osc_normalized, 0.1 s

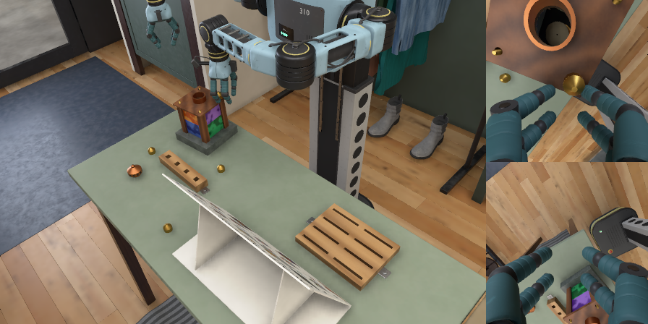R 342 -415 251, 0 0 -100, -87 50 0, 34, tips 18 -25 132, 19 26 131, -19 25 131, -19 -25 131. L 346 -98 165, -1 1 -100, -85 -53 0, 28, tips 18 23 131, 19 -21 131, -19 -21 131, -19 21 131. Base. Camera 988 817 895, -44 -59 -67, -75 66 -10

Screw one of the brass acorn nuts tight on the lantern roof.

[0.000, 0.000, 0.000, 0.000, 0.000, 0.000, 0.39, 0.000, 0.000, 0.000, 0.000, 0.000, 0.000, 0.000, 0.000, 0.000, 0.000, 0.000, 0.000, -0.009, -0.025, 0.000, 0.001, 0.000, 0.359, 0.52, 0.000, 0.000, 0.000, 0.000, 0.000, 0.000, 0.000, 0.000, 0.000, 0.000, 0.000, 0.000, 0.000, 0.000, 0.000]
